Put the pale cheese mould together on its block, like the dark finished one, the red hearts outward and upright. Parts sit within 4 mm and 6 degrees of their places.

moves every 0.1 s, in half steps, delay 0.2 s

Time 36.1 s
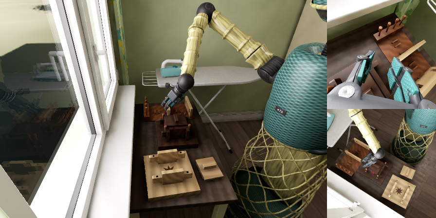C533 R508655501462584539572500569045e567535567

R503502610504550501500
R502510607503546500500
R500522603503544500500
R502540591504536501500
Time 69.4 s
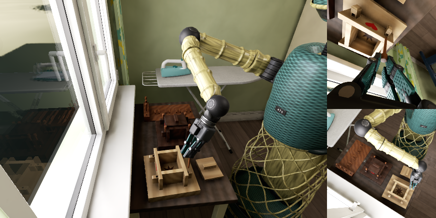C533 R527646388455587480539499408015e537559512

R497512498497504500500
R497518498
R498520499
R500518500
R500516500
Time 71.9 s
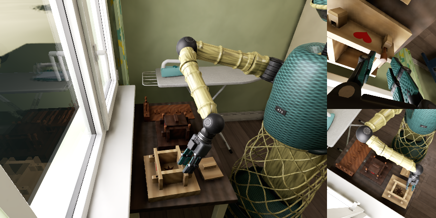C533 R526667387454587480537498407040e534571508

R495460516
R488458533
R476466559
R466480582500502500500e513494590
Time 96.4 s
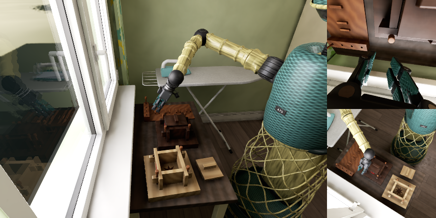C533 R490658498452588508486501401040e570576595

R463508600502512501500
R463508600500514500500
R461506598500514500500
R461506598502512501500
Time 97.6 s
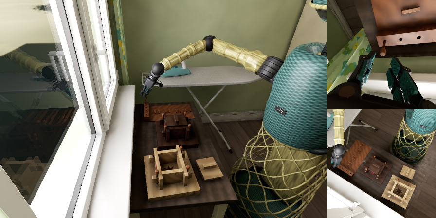C533 R467669559455588518464500407040e591591614

hold
R502498494500500500500
hold
hold
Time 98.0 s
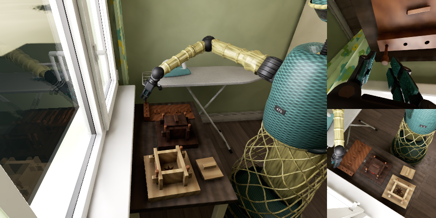C533 R467675560455587518464501407040e590592613

hold
hold
R502498497
R502500497
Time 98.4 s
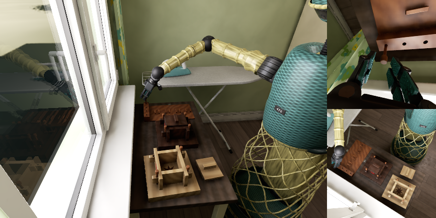C533 R467675560455587518464501407040e590591613

R501500498
hold
hold
R498502503
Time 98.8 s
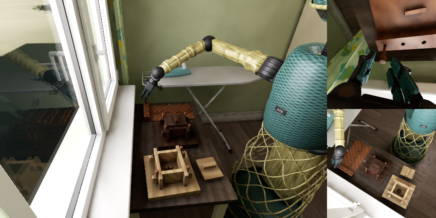C533 R467674559455587518464501407040e590591613

R495500504
hold
hold
R501496498
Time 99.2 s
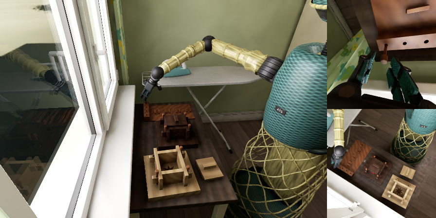C533 R466675560455588518464501407040e589591613

hold
hold
hold
R501498498500500500460
hold
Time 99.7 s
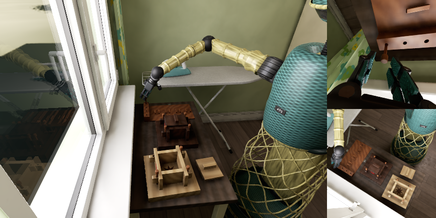C533 R466675560455587518464501407040e589591613

hold
hold
hold
hold
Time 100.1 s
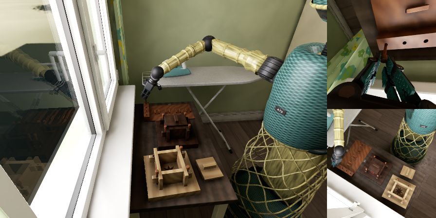C533 R466674560455588518464501407015e589591613

R501492498
R501476498
R500454497
R501436496
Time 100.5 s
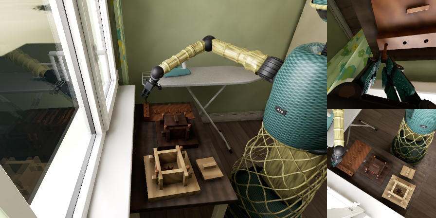C533 R466674560455588518464501407015e590591613

R504436478
R507446450
R510458423
R514468405
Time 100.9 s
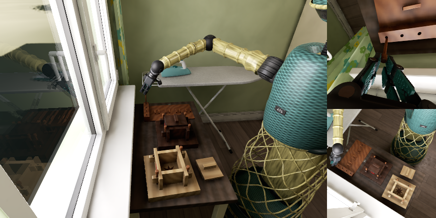C533 R466662558455588517464500407015e591590614

R515476396e456474465
R515482394501498498500e453474460
R515486394e454472458
R515486394500498500500
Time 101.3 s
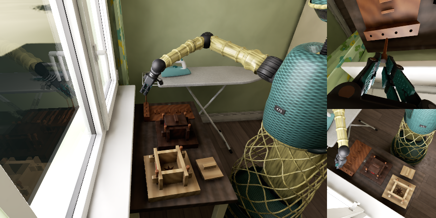C533 R469655540455587518464501407015e583583607

R515488396
R513488400
R513488402498498499500
R513486400e453474440
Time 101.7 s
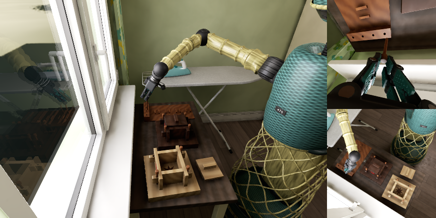C533 R472652516455587518465502406015e572576597

R515484394500496500500e454476438
R515486394e455474434
R514484395
R512486397
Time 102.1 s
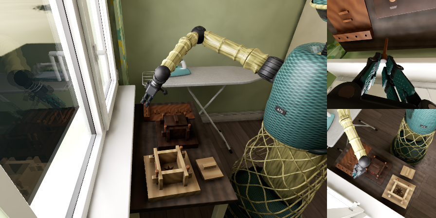C533 R475649494455587517467501406015e562569583

R514486395499498502500
R514484395499496502500e463482422
R514484395e464486421
R512486397
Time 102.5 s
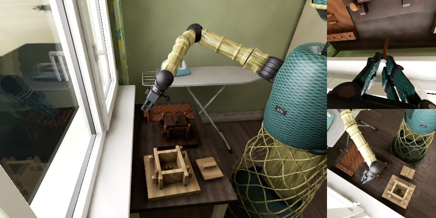C533 R477646471454587517468501405015e552563566

R512486397500498500500
R515486396
R515486396e476490415
R515488396500498500500
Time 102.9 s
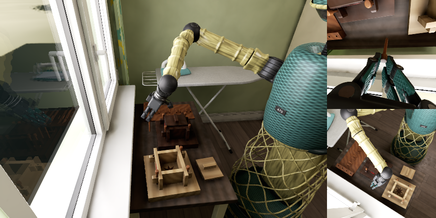C533 R480643448454587516469501405015e545559547

R513496400
R513504402497498500500
R510514423
R507524458
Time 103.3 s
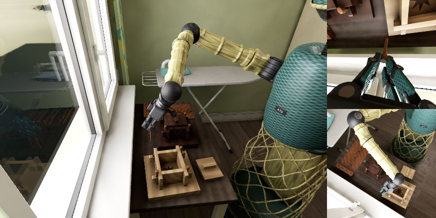C533 R483641425454587516470502405015e540557527

R503524482
hold
hold
hold
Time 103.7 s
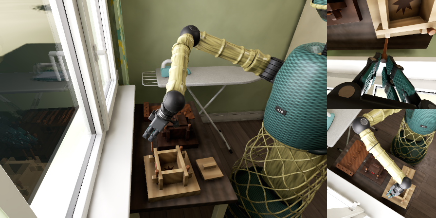C533 R484645413453587515470500405015e538558516

hold
hold
hold
R499502504
hold
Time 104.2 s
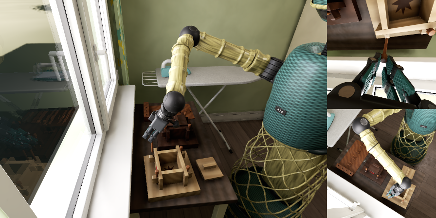C533 R484645413453587515471500404015e538558516

hold
hold
R504508498502500501500
R507516500e495512496
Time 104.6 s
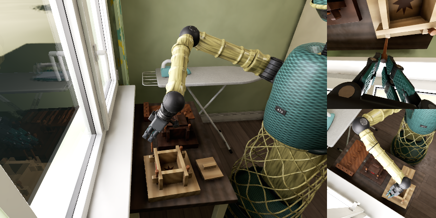C533 R484646414453587515470500404015e538559517

R506522499
R503522500
R502520501
R500518500
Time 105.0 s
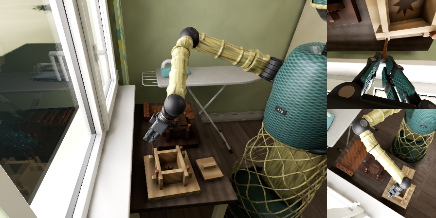C533 R485649414453587515471501404015e537560516

R501516498
R501518498
R501524498
R500532500
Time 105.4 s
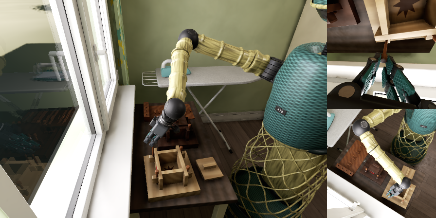C533 R485654414453587515470501404015e536562516

R500538500
R500542500
R503536500
R503528500
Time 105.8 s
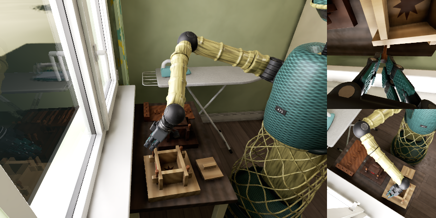C533 R485661414453587515470501404015e535565514

R501520498e496518499
R500512500
R500506500
hold
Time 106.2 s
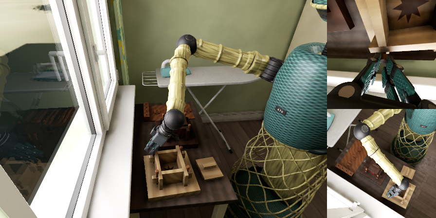C533 R485667414453587515471501404015e534569513

hold
R500500500501500498535
hold
hold
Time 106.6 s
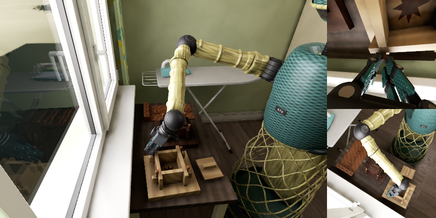C533 R485667414453587515471501404015e534570513

hold
hold
R500488500
R501474498
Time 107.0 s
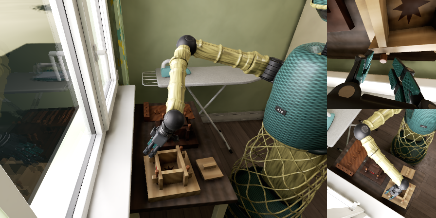C533 R485667414454587516471501404050e534570513

R511462498500502500500
R528458499500508497500
R550466497498522493500
R565478496496536489500
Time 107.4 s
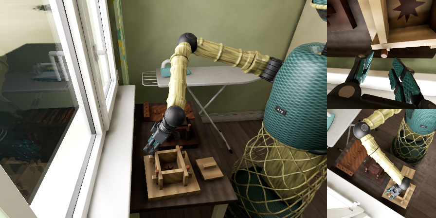C533 R487661414454587516469501405050e535567514

R568490496494544485500
R560498497492548484500e496512492
R551502498491550486500
R548502499489552484500
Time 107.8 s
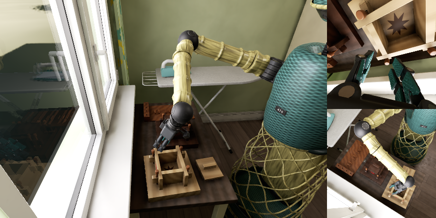C533 R500657413467592523445500417050e536564512

R547502498488550486500
R547502498487550488500
R548504499486550489500
R548502496484550491500
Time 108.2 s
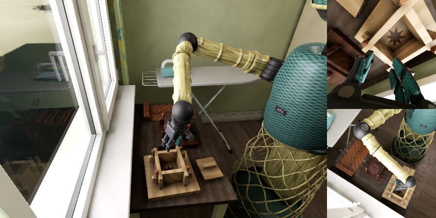C533 R511658413485596523418501443050e535566513

R548502496482550494500e499518534
R548502496481548496500
R548504496481548496500
R547502498481550496500
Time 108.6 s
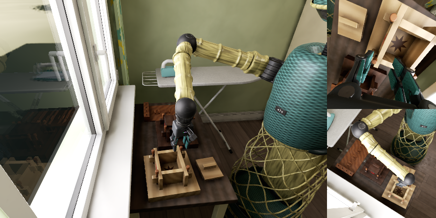C533 R522658412497599514403500477050e535569518

R548502496481550498500
R547502498482548501500
R547502498482548504500
R545502496482548507500e506500529
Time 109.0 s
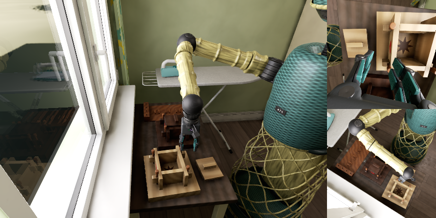C533 R532659411500600499401500515050e536570527

R546504495482548507500
R545508496482550507500
R544510498486550509500
R545512496486548512500
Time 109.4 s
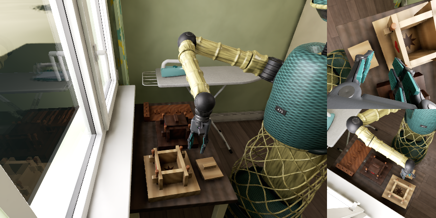C533 R542660410492599487413500550050e537570532

R541516496488548513500e495502484
R538522499488548513500
R536528499489548514500
R534536498492550514500
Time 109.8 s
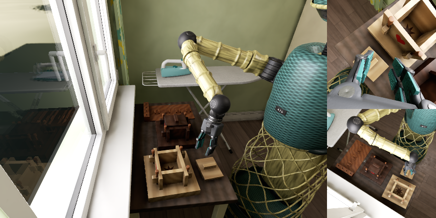C533 R551663410477596482437499578050e537568531

R530550497494548515500
R523564500495542516500e481548428
R516562502497530510500
R509550502499516504500
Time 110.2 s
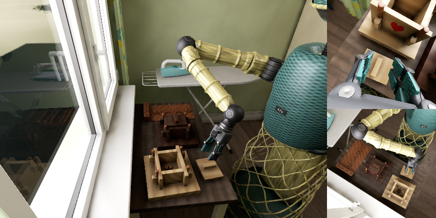C533 R558673409460591487469500595050e534572519

R503528500500506503500
hold
R500500500
hold
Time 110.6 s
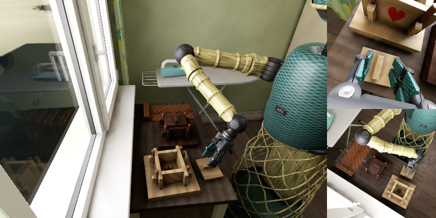C533 R559682409455589491480500598050e532581510

hold
R501514498
R501532498
R501540498
R502536497
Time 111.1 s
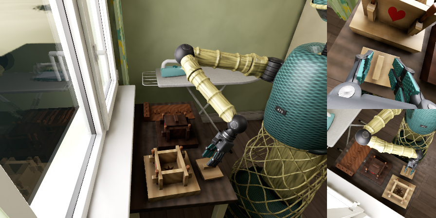C533 R560683409455589491480500598050e532582510

R501524498
hold
hold
hold
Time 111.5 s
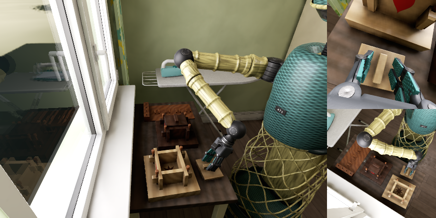C533 R560690409455589491480499598050e531587508

R501500498
hold
R502500497
hold
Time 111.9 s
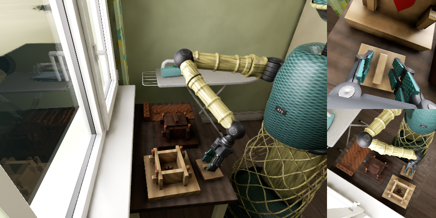C533 R560691409455589491480500598050e531587508

hold
R500500500501500498460
R500500500500500497460
R500500500500500500460
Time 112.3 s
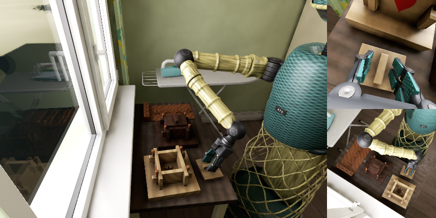C533 R560691409456589491480499598050e531587507

R500500500499500502464
hold
R500500500500500500500
hold
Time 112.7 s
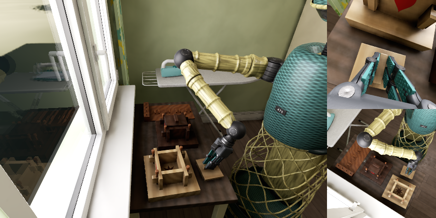C533 R560691409456589491480500598020e531587508

R500488500
R500474500
R501452498500494500500
R501432498500486500500
R497418498500472500500
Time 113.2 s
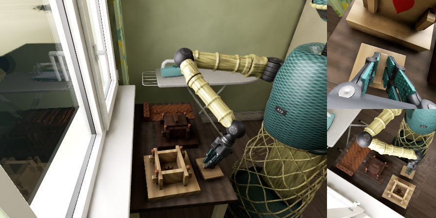C533 R560688409456589491480500598020e531585508

R491416498500460500500
R482420497498452499500
R470428493498450499500e523458580
R459438492497450500500
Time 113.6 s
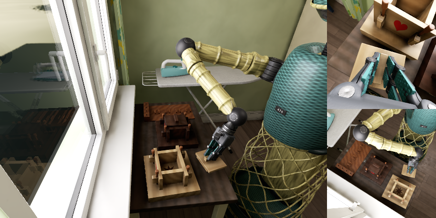C533 R559672408459589483460499592020e534572517

R447446490497450500500
R437456490500450500500
R431466488500450500500
R428476486498450499500
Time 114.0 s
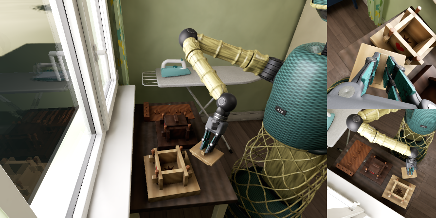C533 R551658407469589468429500570020e539564534

R427480488500450500500
R427482490499450502500e500524523
R428484489499450502500e494538515
R425490486499450502500e489542502
